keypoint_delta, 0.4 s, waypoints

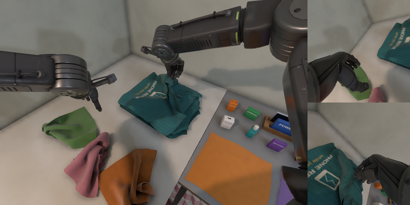R 69 353 501, -1 100 -2, 53 2 85, 0, tips 16 42 104, 16 53 105, 4 39 106, -11 39 102, -23 41 92. L -192 342 332, 8 100 4, 49 0 -87, 53, tips 13 -7 104, 18 -73 105, 3 -72 105, -10 -72 102, -23 -74 91. Base. Head -12 46. Camera 1344, 0 72 69, 100 0 0

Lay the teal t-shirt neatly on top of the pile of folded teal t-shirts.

R605583537475493469476500467t501529483i500484494m501490494r500500500l500501500 L501500500499500500499500500t500500500i500499500m500500500r500500500l500500500 B500500500
